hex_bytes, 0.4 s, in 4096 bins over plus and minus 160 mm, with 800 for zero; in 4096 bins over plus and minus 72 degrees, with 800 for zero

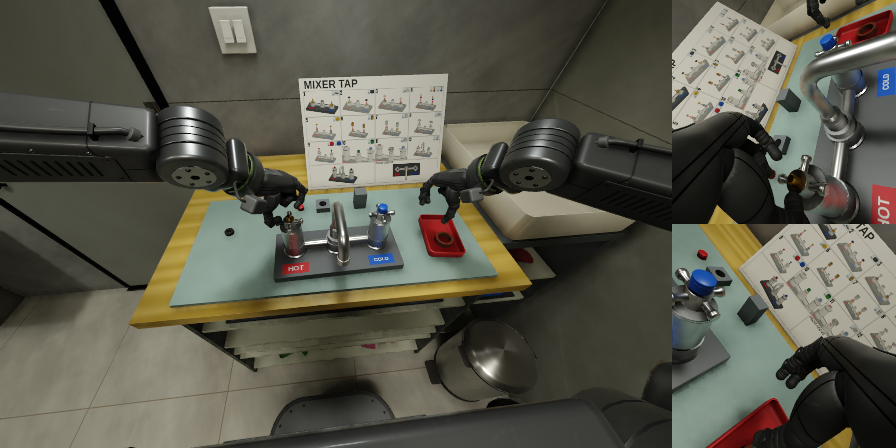R 210 332 341, 0 100 0, -39 0 92, 49, tips 12 8 105, 20 70 106, 6 70 105, -8 34 56, -18 33 50. L -92 308 299, 0 100 0, -61 0 -80, 21, tips 14 -16 90, 14 -63 91, 5 -37 62, -9 -34 55, -18 -33 50. Base. Head -6 48. Camera 445, 0 74 67, 100 0 0

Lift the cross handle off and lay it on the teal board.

8008008008008008006438008008008008008008008008008008008008008008008008098B08028027FCBE1800800800800800800800800800800800800800800800800800800800800
